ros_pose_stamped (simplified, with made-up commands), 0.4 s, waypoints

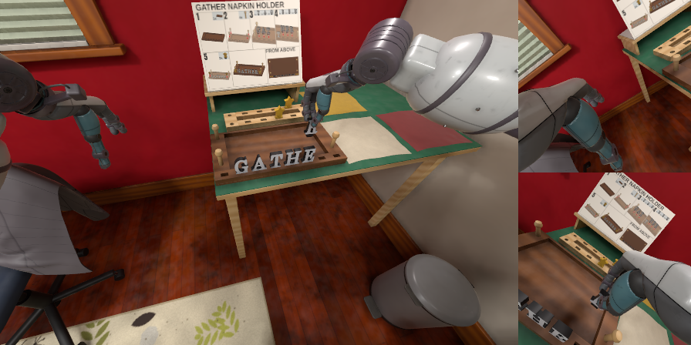R 728 -303 129, 6 1 -100, 99 14 6, 9, tips 22 42 153, 29 74 154, 5 70 155. L 731 279 135, 0 0 -100, -100 0 0, 119, tips 22 14 152, 30 -130 154, 6 -130 154. Base. Camera 257 -18 458, 65 -15 -75, -23 -97 0
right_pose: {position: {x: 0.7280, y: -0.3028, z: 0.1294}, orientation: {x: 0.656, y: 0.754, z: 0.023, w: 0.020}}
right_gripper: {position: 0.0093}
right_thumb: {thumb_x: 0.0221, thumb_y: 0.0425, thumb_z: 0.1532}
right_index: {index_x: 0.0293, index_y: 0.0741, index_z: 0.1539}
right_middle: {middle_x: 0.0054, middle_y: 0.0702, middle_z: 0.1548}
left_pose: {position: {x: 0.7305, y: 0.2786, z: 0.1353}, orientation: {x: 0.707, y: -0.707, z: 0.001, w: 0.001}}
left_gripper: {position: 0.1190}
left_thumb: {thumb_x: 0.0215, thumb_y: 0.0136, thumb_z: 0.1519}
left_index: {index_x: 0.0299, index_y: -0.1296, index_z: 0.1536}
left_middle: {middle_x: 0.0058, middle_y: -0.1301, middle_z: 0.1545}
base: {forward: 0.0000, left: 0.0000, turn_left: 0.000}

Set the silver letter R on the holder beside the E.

right_pose: {position: {x: 0.6801, y: -0.3182, z: 0.1275}, orientation: {x: 0.655, y: 0.755, z: 0.023, w: 0.016}}
right_gripper: {position: 0.0000}
right_thumb: {thumb_x: 0.0211, thumb_y: 0.0515, thumb_z: 0.1502}
right_index: {index_x: 0.0292, index_y: 0.0694, index_z: 0.1524}
right_middle: {middle_x: 0.0055, middle_y: 0.0662, middle_z: 0.1534}
left_pose: {position: {x: 0.7305, y: 0.2786, z: 0.1352}, orientation: {x: 0.707, y: -0.707, z: 0.000, w: 0.000}}
base: {forward: 0.0001, left: 0.0000, turn_left: 0.000}
